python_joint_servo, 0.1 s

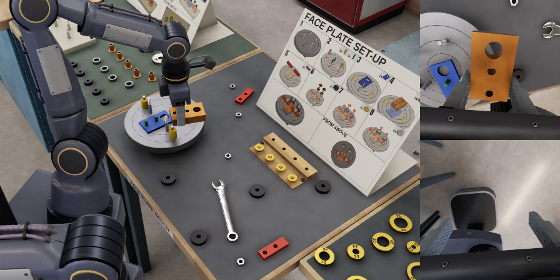R joints -5 8 16 85 -21 94 21, 398 -198 310, 0 0 -100, 0 -100 0, 110. L joints 16 -17 -24 118 -24 66 2, 207 438 157, 0 -1 -100, 56 -83 1, 52. Torso joints 507. Base. Camera 650 -456 1046, -26 66 -70, 93 36 -1
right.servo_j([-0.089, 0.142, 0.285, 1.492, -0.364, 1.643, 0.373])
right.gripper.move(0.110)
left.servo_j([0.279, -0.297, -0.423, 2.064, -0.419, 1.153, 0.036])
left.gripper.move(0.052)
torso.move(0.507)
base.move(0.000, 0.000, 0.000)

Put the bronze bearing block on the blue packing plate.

right.servo_j([-0.088, 0.141, 0.284, 1.495, -0.365, 1.640, 0.373])
left.servo_j([0.354, -0.434, -0.477, 2.069, -0.462, 1.230, 0.098])
left.gripper.move(0.042)
base.move(0.000, 0.000, -0.001)
